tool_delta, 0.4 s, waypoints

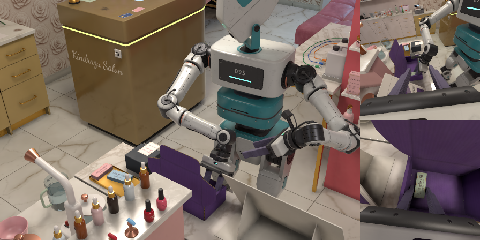R 61 1209 1320, -31 87 -39, -78 0 62, 41. L 217 940 1273, -64 58 51, 63 0 78, 61. Base. Camera 1233, -2 53 84, 100 4 0

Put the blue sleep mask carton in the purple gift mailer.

R507500487500500500507 L500500500 B500500500
